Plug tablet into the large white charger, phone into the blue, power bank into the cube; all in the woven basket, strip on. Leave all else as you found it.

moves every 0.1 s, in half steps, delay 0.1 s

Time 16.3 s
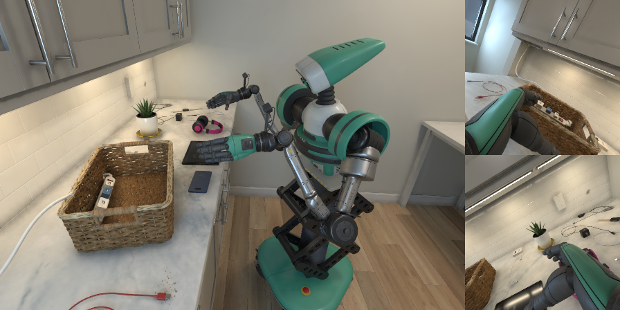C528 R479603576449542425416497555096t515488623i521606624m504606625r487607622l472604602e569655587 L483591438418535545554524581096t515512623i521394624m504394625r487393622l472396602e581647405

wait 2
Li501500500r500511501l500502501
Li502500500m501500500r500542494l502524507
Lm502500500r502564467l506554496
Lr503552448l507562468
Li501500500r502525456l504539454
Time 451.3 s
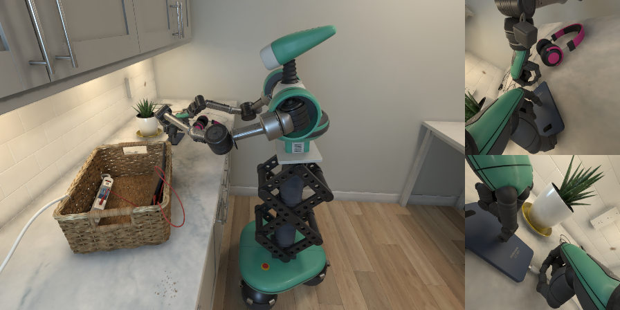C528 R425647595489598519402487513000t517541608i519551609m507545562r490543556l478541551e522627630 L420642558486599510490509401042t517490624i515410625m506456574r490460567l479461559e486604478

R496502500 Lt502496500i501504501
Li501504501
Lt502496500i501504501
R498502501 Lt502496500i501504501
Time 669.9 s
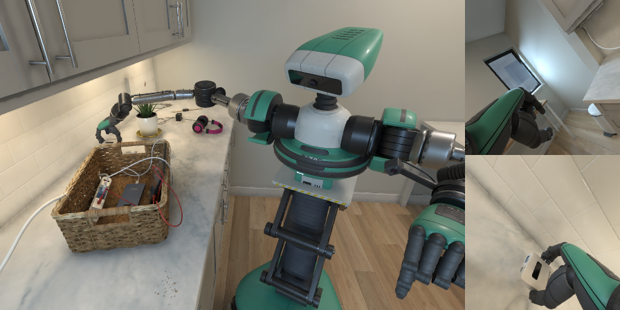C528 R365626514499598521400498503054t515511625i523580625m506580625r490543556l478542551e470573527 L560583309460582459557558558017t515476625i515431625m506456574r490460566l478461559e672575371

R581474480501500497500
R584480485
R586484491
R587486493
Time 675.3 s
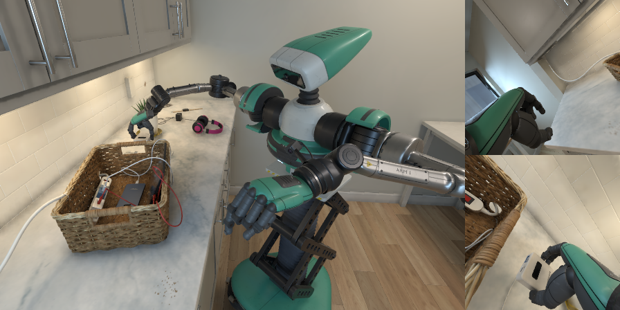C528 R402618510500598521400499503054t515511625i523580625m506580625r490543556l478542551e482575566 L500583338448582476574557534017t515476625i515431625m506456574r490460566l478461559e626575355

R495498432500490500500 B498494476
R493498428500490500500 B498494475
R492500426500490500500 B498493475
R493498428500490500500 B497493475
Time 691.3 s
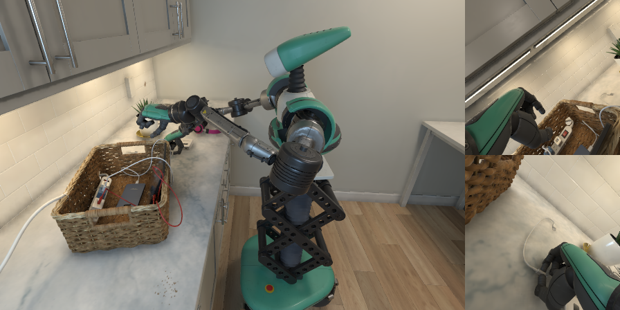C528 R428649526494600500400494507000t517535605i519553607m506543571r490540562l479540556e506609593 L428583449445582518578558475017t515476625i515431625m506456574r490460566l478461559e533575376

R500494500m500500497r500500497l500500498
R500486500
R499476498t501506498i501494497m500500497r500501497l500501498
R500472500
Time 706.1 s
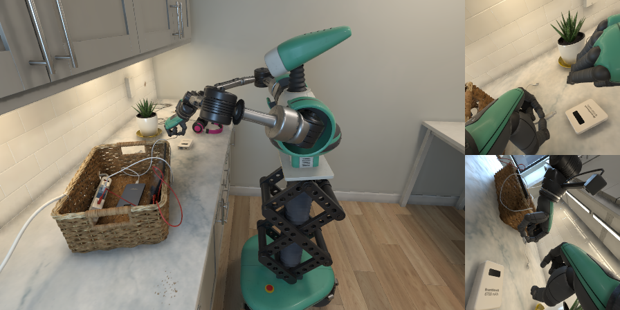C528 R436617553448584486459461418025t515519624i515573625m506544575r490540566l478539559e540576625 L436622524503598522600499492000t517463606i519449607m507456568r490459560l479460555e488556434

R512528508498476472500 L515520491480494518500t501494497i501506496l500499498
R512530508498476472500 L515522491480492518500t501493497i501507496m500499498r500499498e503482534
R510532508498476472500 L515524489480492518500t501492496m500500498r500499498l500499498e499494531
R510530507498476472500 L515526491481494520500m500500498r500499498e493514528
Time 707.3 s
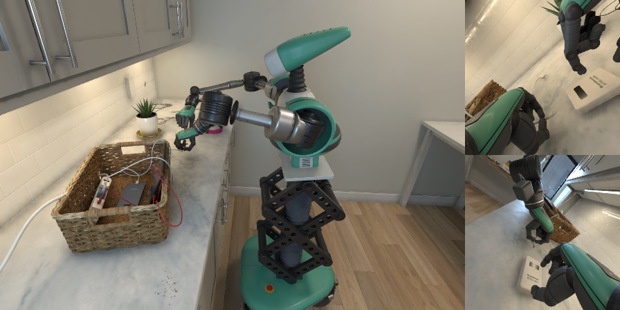C528 R443631556494596473477472407025t515519624i515574625m506544575r490540566l478539559e526579619 L440638520479598495598521499000t517462606i519448608m507455564r490457557l478458552e486563443

hold
L502502499
hold
hold
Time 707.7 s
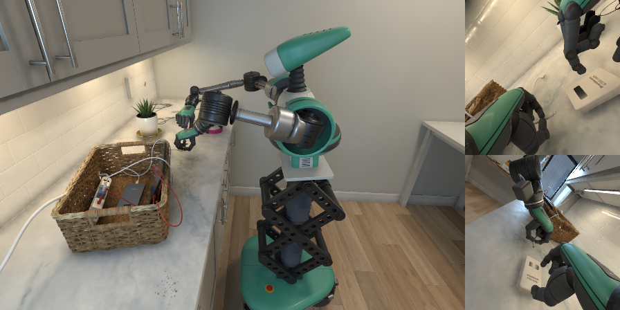C528 R443632556494596473476472407025t515519624i515574625m506544575r490540566l478539559e526579620 L440638519479598495598521499000t517462606i519448608m507455564r490457557l478458552e485563443

hold
R491488495499500503500t500504500i500497500 L494492505510488498500
R482476489t500505500i500496500 L490484511521478493500t501493497m500500499r500500499l500500499
R478468486498502505500i500496500 L491482513524472491500t501494497
R478468486498504505500t500504500i500496500e490486493 L491482513524472491500i501506496
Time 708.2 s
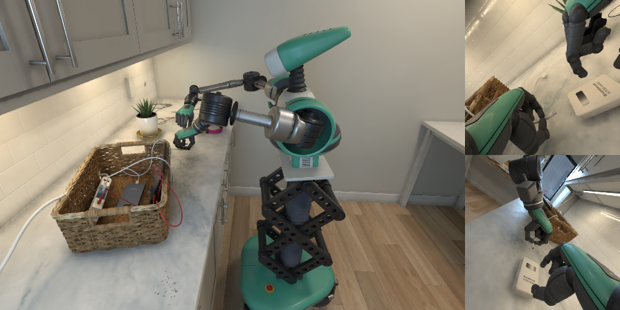C528 R440628555493596472477471407020t515522624i515572625m506544575r490540566l478539559e524579618 L439636521482598503598518511000t517462606i519448608m507455563r490457556l478458551e485565443

R479468488498504505500t500504500i500496500 L491480513524472491500
R479468488498502505500t500504500i500496500 L491480513524472491500i501506497e499504503
R479470488498502505500m500500499 L491482513524472491500e499506503
R479470488498502505500t500509498i500491498m500500498r500501498l501500499 L492482515525472493500e498510505
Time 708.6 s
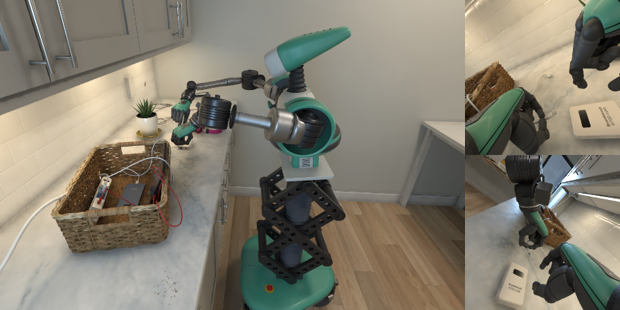C528 R435622552488595471476469408014t516527624i516567625m506544575r490540566l478539559e522576617 L437632525487598517594507533000t517462606i519449608m507455563r490457556l478458551e485567444

R479468488498502505500t500501500i500499500m500500499r500500499l501500500 L491482513525470493500e498510505
R479470488498502505500t500508498i501493498m500500499r500500498l500500499 L492484512524472491500e498508505
R479470488498504505500t499496501i499503501m500500501r500500501l500500501 L492482515526472490500e499506503
R479470488498504505500 L492482515526472490500
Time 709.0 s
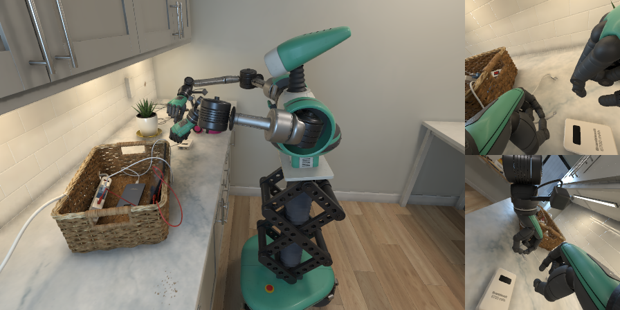C528 R431616550485594470476467409007t515531624i516563625m506543573r490540565l479539559e520575615 L436629528487594530586495551000t517462606i519449608m507455563r490457556l478458551e484568445

R479468488498502505500 L492482512524472491500
R479470488498502505500 L492484512524472491500
R478470486498502505500e486504489 L492484512524472491500
R482474484498502505500 L492482515524472491500
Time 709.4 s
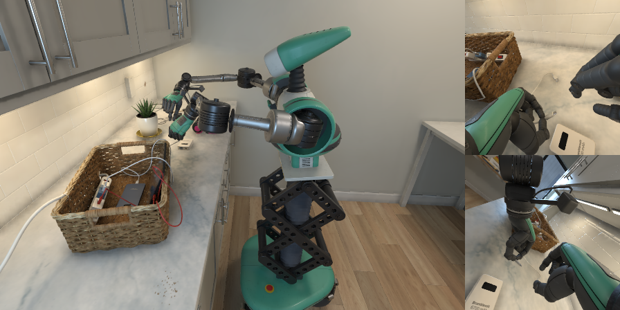C528 R425609547480593469475465410011t515528624i515565625m506543574r490540566l479539560e516574612 L433625531486587547571476566000t517462606i519449608m507455563r490457556l478458551e484570446

R492494482499502503500 L493482514524472491500
R502512481499502503500 L495486513523474492500
R507514486 L495490509515484495500
hold
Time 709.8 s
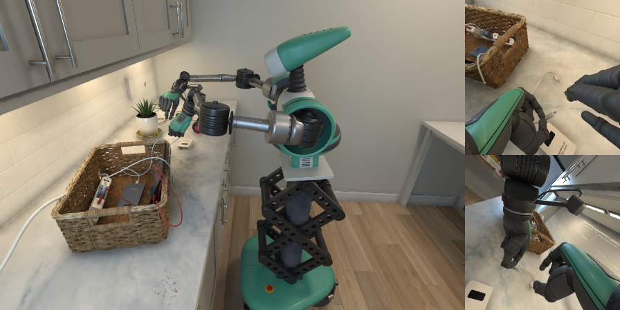C528 R424608543478592469475464410011t515528624i515565625m506543574r490540566l479539560e515574612 L432622534481580556557462573000t517462606i519449608m507455563r490457556l478458551e484572446

hold
hold
R505508496501502497500
R509518491
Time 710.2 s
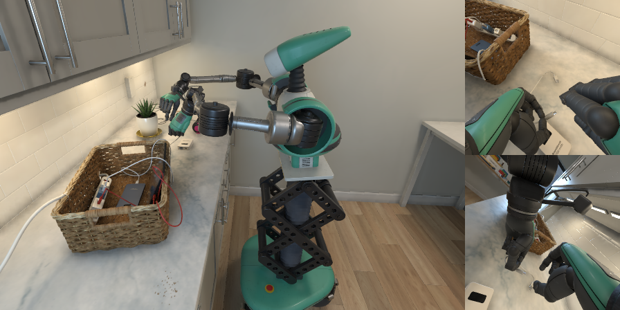C528 R424609543477592469475464410011t515528624i515565625m506543574r490540566l479539560e516575612 L431621535480579558555460573000t517462606i519449608m507455563r490457556l478458551e484572447

R513522490503502497500
R513522490503502497500
R513520490503502497500
R513522490503502497500
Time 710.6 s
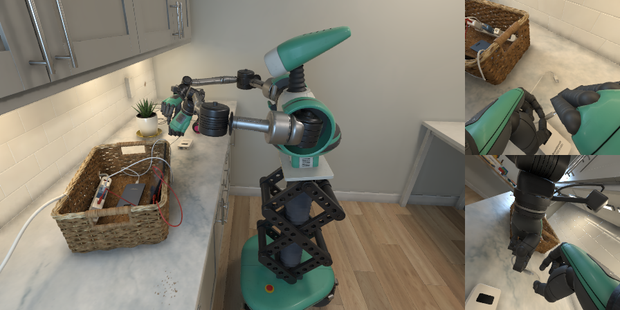C528 R427614540480594471472466410011t515528624i515565625m506543574r490540566l479539560e517576613 L432621535480579558555460573000t517462606i519449608m507455563r490457556l478458551e484572447

R513520490
R511516490
R507512492
R504510494
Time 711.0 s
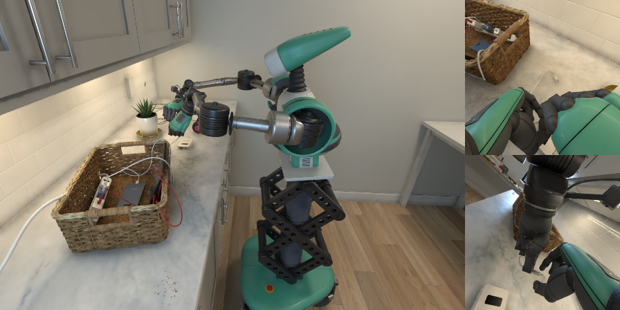C528 R429618538480594472471467410011t515528624i515565625m506543574r490540566l479539560e517576613 L432621535480579558555460573000t517462606i519449608m507455563r490457556l478458551e484572447

R503506497
hold
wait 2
R500498500t501506500i501495500
hold
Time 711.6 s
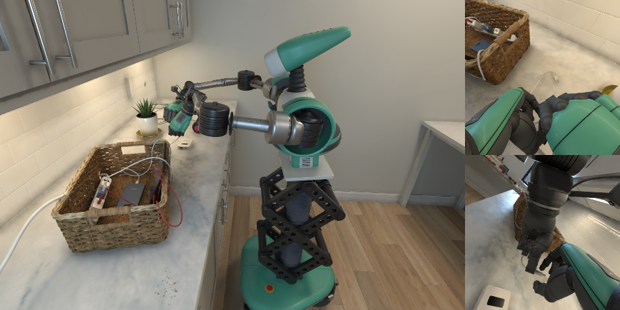C528 R430619538480594472471467410011t515528624i515565625m506543574r490540566l479539560e517577613 L432621535480579558555460573000t517462606i519449608m507455563r490457556l478458551e484572447

R500496500t500506500
Rt500505500i500495500
Rt500504500i500495500
Rt500504500i500495500
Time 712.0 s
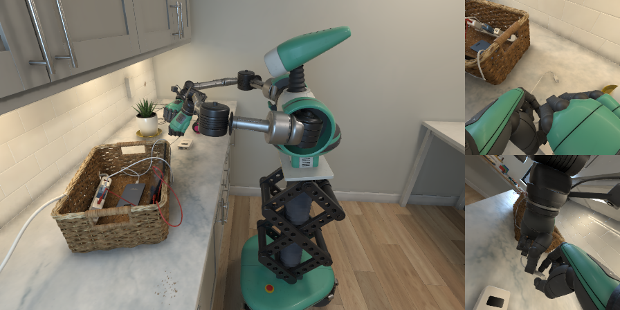C528 R430618538480594472471467410001t515535624i516559626m506543574r490540566l479539560e517577613 L432621535480579558555460573000t517462606i519449608m507455563r490457556l478458551e484572447

Rt500505500i500499500
Rt500505500
Rt500503500
Rt501506498i502490497m500500499r500500499l500500499
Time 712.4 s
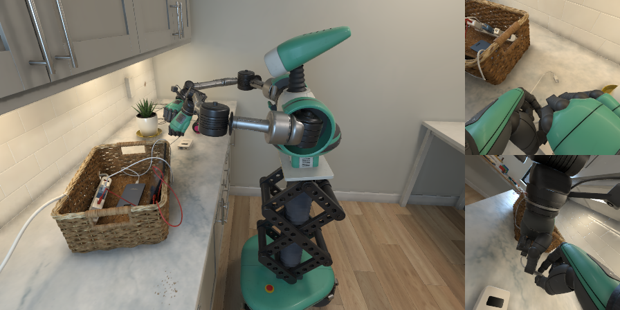C528 R429618538480594472471467410000t515539625i516558626m506544574r490540566l479539560e517577613 L432621535481579558555460573000t517462606i519449608m507455563r490457556l478458551e484572447

Rt501513495i503482494m500500497r500500497l500500497
Rt502518492i504477491
Ri504479491m500500497r500500497
Rt502520492i504479491m500500497r500500497l501501498
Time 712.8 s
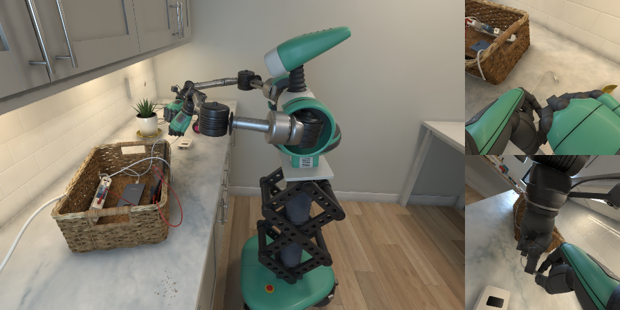C528 R429618538480594472471467410000t515540624i516556626m506544572r490540564l479539557e517577613 L432621535481579558555460573000t517462606i519449608m507455563r490457556l478458551e484572447

Rm500500497l501501498
Rm500500497r500500497l501501498
Rm500500497r500500497l500500498
hold
Rm500500497r500501497l500500498
hold
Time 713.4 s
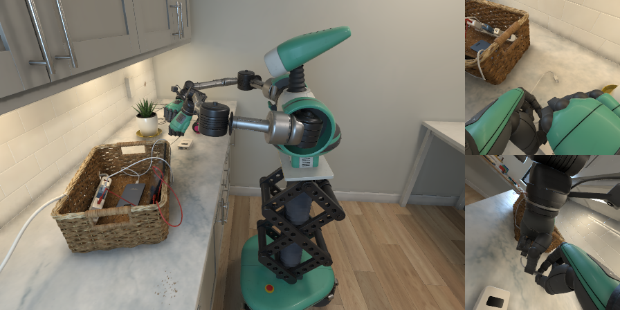C528 R429618538480594472471467410000t515540624i516555626m506544565r490541558l479540553e517577613 L432621535480579558555460573000t517462606i519449608m507455563r490457556l478458551e484572447

hold
Rm500501498r499501499l500501499 Lt501496498i501504497m500500501r500500501l500500501
Lt501501499i500497498m500502503r500501504
Lt501506501i499489499m499501506r500502508l501502505
Rr500501499l500501499 Lt500508501i498487500m499501510r500501506l501502507
Lt500508500
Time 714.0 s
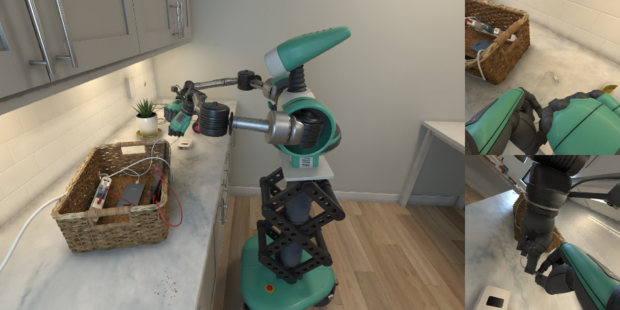C528 R429618538480594472471467410000t515540624i516555626m506545563r490542557l478541552e517577613 L431621535480579558555460573001t518465607i519443607m506457567r490459561l478460554e484572447

Lt499504500r500500502
Li500499500r500500502l500500502
hold
Lr500500502
Lr500501501
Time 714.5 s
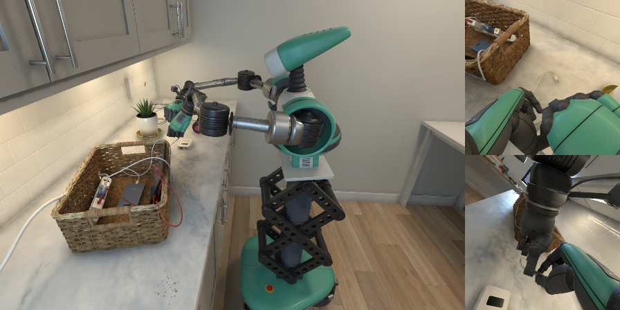C528 R429618538480594472471467410000t515540624i516555626m506545563r490542556l478542551e517577613 L432621535480579558555460573010t517471607i518436608m506457574r490460566l478461559e484572446

Lr500501501
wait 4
L502498499
hold
hold
hold
L500500500511508495500
L498502501520516491500
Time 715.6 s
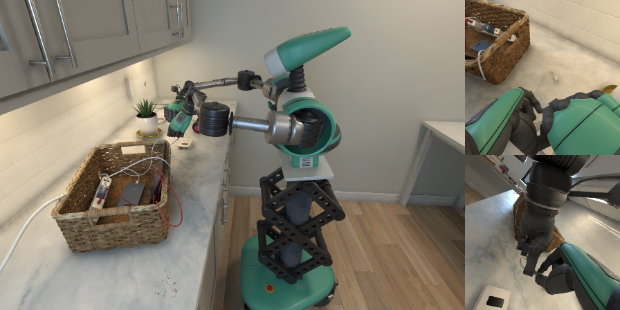C528 R430618538480594472471467410000t515540624i516555626m506545563r490542556l478542551e517577613 L432621535483578561556457571010t517471607i518436608m506457574r490460566l478461559e484573445

L497504499525520488500
L497504499527520487500e502524457
L497504499527520487500
L498502501527520487500
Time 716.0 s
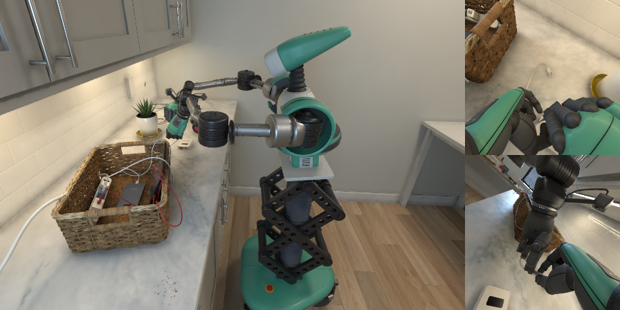C528 R429618538480594472471467410000t515540624i516555626m506545563r490542556l478542551e517576613 L432622536499565576560440553010t517471607i518436608m506457574r490460566l478461559e484578436

L499502503527520487500
L497502503527520487500
L497502503525520488500
L499502503525520488500
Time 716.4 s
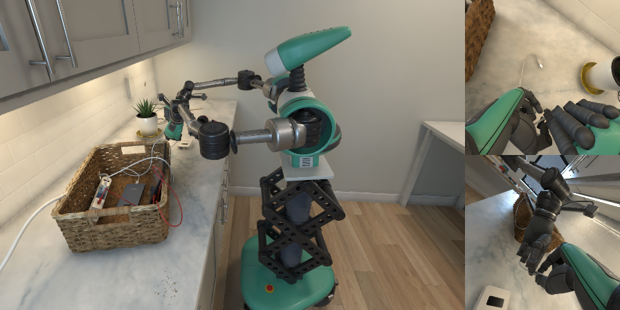C528 R429619538480594472471467410000t515540624i516555626m506545563r490542556l478542551e517576613 L432622537516549586560426531010t517471607i518436608m506457574r490460566l478461559e485586432

L498500501522516490500
L500500500518514492500
L501500502512508497500
hold
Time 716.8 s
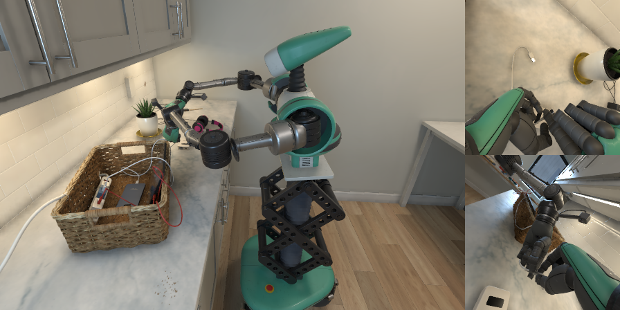C528 R429618538480594472471467410000t515540624i516555626m506545563r490542556l478542551e517576613 L432622537527536589558420515010t517471607i518436608m506457574r490460566l478461559e486592431

hold
hold
L502500499t500495499i500505500
L504502498
Li501505500
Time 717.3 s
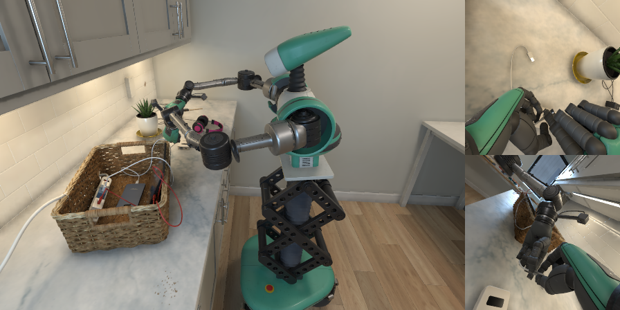C528 R429618538480594472471467410000t515540624i516555626m506545563r490542556l478542551e517576613 L432622537527536589558420514005t517468606i518439608m506457574r490460566l478461559e486592430

R502500499 L502500499i501505500
Li501505500
Lt500498501i500505500
Lt500497501i500505500
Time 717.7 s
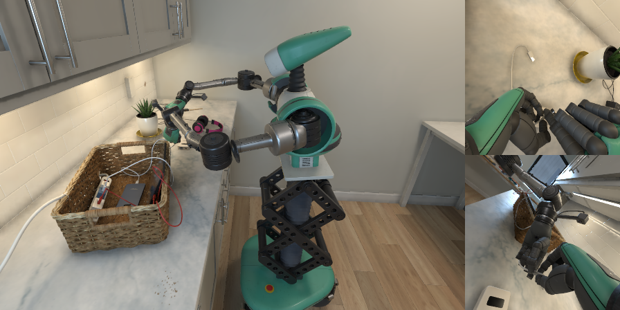C528 R430619538480594472471467410000t515540624i516555626m506545563r490542556l478542551e517576613 L433622537527536589558420514001t517466606i519443608m506457574r490460566l478461559e486592430

Li500505499
Lt501496500i501505499
Lt500501499i500501499
Rt503515494i503484494 Lt501497498i501504498r500500499
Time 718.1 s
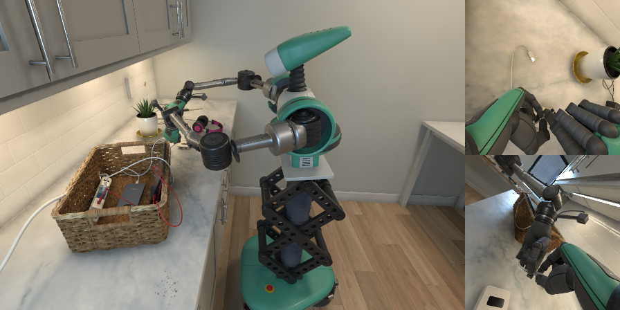C528 R430619538480594472471467410000t515540624i516555626m506545563r490542556l478542551e517576613 L433622537527536589558420514000t517464607i519447609m506457574r490460566l478461559e486592430

Rt501505498i501495498 Lt501493495i501508495m500500498r500500497l501500498
Rt500499500i500501500 Lt501489494i502511493m500500497
Rt500498500 Lt501489494m500500497r500500497l501499497
Rt500498500i500501500 Li502510494m500500497r500500497
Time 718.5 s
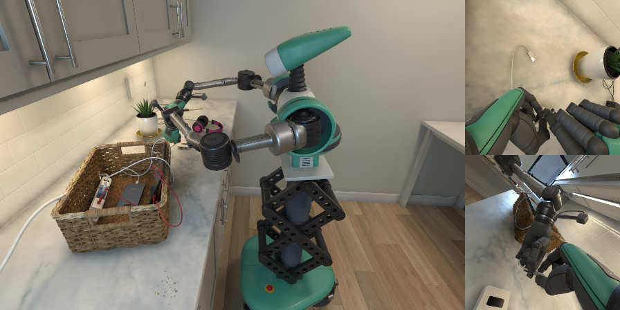C528 R430618538480594472471467410000t515539624i516558626m506545563r490542556l478542551e517576613 L433622537527536589558420514000t517463606i519449607m506457571r490460564l479461558e486592430

Rt500498500i500502500 Lm500500497r500500497l500500498
Rt500494500i499505499m500500502r500499501l500499501 Lt502489494m500500497r500500497l500500498
Rt500489500i499511499m500501504r500497503l500500503 Li502511493m500500497r500500497l500500498
Rt500489500m500499506r500498506l500499504 Lm500500497l500499498
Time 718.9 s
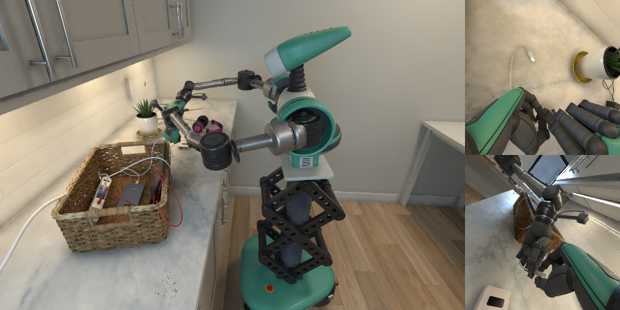C528 R430619538480594472471467410006t515533624i516562625m507545565r490541557l478542552e517576613 L433622537527536589558420514000t517462606i520449607m506457567r490460560l479460554e486592430

Rt500493500i499506500m500499503l501498506 Lm500500497r500499497l500499498
Rm500498505l501498503 Lt501490495i502509495l500499498
Ri500499500m500499505r500500502l500499502 Lt500494497i501506497m500499498l500499498
Rm500500505r500500502l500500502 Lt501495498i501505498r500499499l500499498
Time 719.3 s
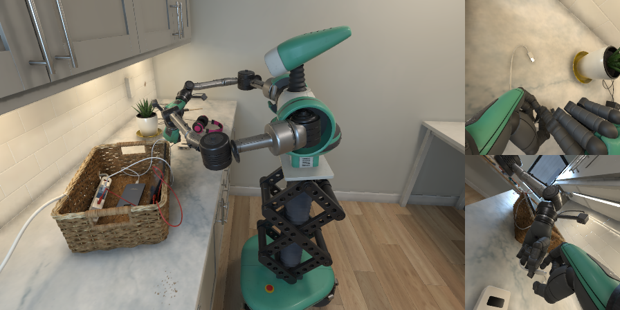C528 R430619538480594472471467410015t515526624i515569625m507543571r490540562l478540557e517576613 L433622537527536589558420514000t518462606i519450607m506457564r490459557l478459552e486592430

Ri500499500r500500502
Rr500500502 Lt501494498m500499499r499499499
Rr500500502 Lr499499499
Rl501499501
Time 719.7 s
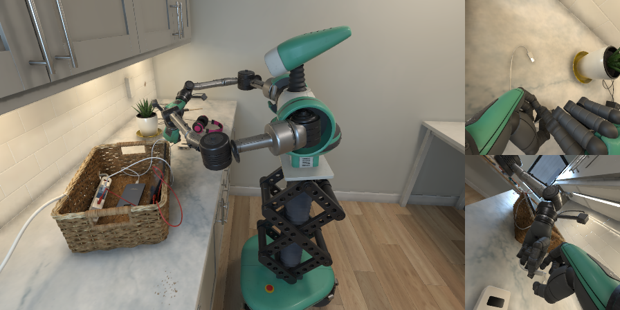C528 R430619538480594472471467410015t515526624i515568625m507544574r490540565l478540559e517576613 L433622537527536589558420514000t518463606i520449608m506455563r490458556l478458551e486592430

R500498500
R497494503
R494488505
R489480510
R484472514
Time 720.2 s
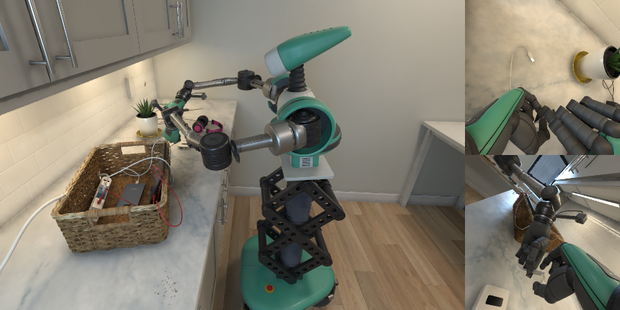C528 R429617539480594472471467410015t515526624i515568625m507544574r490540566l479539560e517576613 L433622537527536589558420514000t518463606i520449608m506455563r490458556l478458551e486592430

R479462521e492486493
R476458524e489482490 Le497496499
R483472517
R494486505
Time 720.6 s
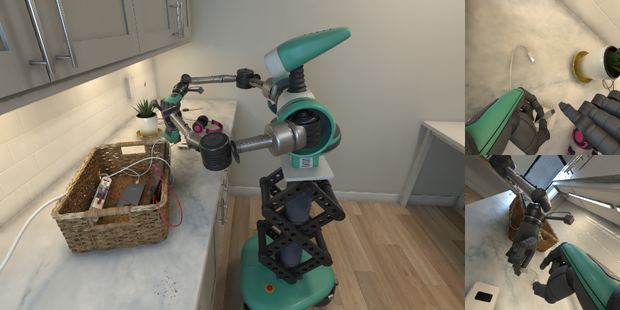C528 R425611543481594472471467410015t515526624i515568625m507544574r490540566l479539560e515574612 L433622537527536589558420515000t518463606i520449608m506455563r490458556l478458551e486592430

hold
hold
R507508506499500498500t500497500i500503500 L502502495488506508500
R511516510501498497500t500493500i500506500 L502504490476512515500
